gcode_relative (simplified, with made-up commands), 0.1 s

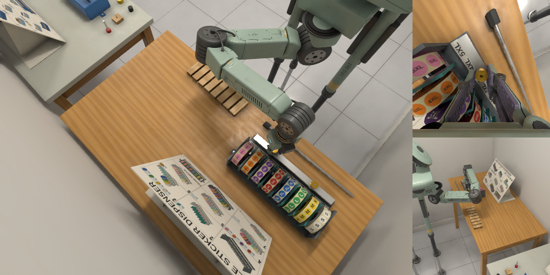R 564 145 65, 0 0 -100, -87 50 0, 23. Base. Camera 896 174 904, -22 -26 -94, -70 72 -3

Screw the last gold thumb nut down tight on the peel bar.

G91 G1 X-0.1 Y0.5 Z-2.7 A0.0 B0.0 C0.0 S0.0
